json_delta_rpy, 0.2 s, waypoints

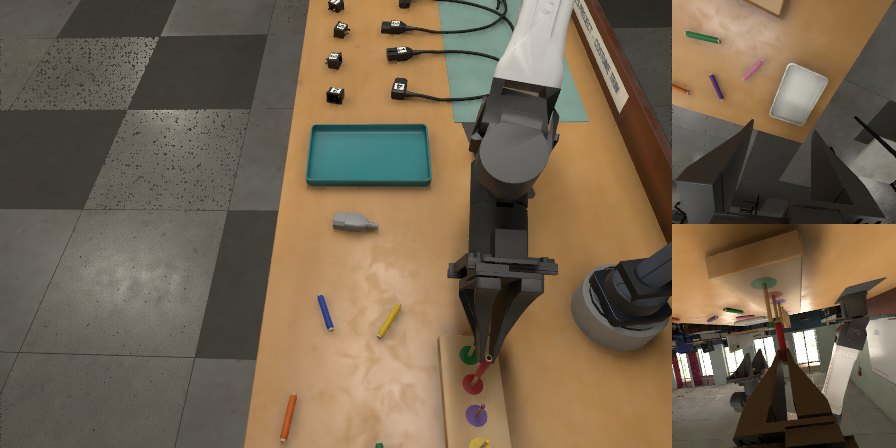R 203 61 96, 21 90 -39, -98 22 -1, 9. L 397 297 129, 5 2 -100, -1 100 2, 75. Camera 356 232 593, -2 -59 -81, -99 11 -5

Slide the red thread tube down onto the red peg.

{"right": {"position": {"x": 0.3, "y": 0.6, "z": -7.6}, "rotation": {"roll": 0.2, "pitch": 0.0, "yaw": 0.1}, "grip": 0.08}, "left": {"position": {"x": 0.0, "y": -0.1, "z": 0.0}}}
